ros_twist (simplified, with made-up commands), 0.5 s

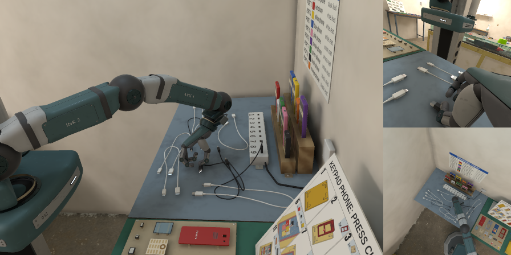R 440 345 10, 12 -45 -88, -97 -24 0, 4, tips 18 33 106, 18 61 108, 6 43 74. Base. Camera 619 -487 606, -19 87 -46, 98 15 -11

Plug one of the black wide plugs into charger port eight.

twist: {linear: {x: 0.014, y: 0.000, z: -0.014}, angular: {x: 0.00, y: 0.00, z: -0.02}}
gripper: {position: 0.004}
thumb: {thumb_x: 0.000, thumb_y: 0.000, thumb_z: 0.000}
index: {index_x: 0.000, index_y: 0.000, index_z: 0.000}
middle: {middle_x: 0.000, middle_y: 0.000, middle_z: 0.000}
cmd_vel: {linear: {x: 0.000, y: 0.000}, angular: {z: 0.000}}
